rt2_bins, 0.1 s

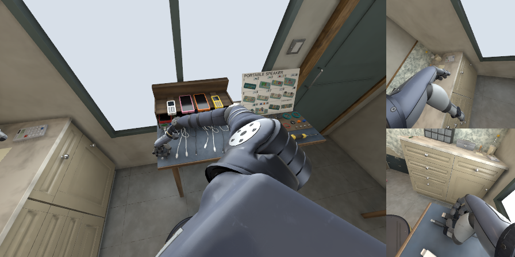R 466 -252 -4, -27 32 -91, 71 70 4, 4, tips 20 33 106, 19 60 108, 7 44 68, -10 41 61, -22 40 55. L 606 60 454, 0 0 -100, -100 0 0, 96, tips 15 12 123, 21 -106 124, 4 -106 125, -13 -107 122, -28 -104 102. Base. Head -53 50. Camera 96 -61 691, 39 -51 -76, -79 -61 0

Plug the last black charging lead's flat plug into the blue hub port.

0 128 128 129 128 128 128 255 128 128 128 128 127 127 128 128 127 128 128 128 128 128 128 128 128 128 128 128 128 0 128 128 128 128 128 128 128 128 128 128 128 128 128 128 128 128 128 128 128 128
